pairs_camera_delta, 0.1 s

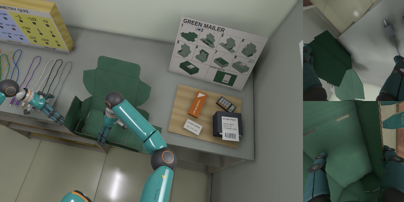R -194 145 1001, -20 63 75, -52 58 -62, 126, tips 0 -75 146, 12 74 146, -12 74 147. L -445 40 1007, 52 38 77, -52 -57 64, 126, tips 0 100 128, 12 -98 131, -12 -100 130. Base. Camera 1855, 3 -42 -91

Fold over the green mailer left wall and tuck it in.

R: position x=+1 y=+5 z=+8 rotation rx=-1.9 ry=-0.8 rz=+0.3 grip=-8 thumb thumb_x=+0 thumb_y=+2 thumb_z=+1 index index_x=+0 index_y=-1 index_z=+0 middle middle_x=+0 middle_y=-5 middle_z=+2 | L: position x=+21 y=-4 z=+4 rotation rx=+1.1 ry=+8.5 rz=+3.3 thumb thumb_x=+0 thumb_y=+0 thumb_z=+0 index index_x=+0 index_y=-1 index_z=-1 middle middle_x=+0 middle_y=-3 middle_z=-2
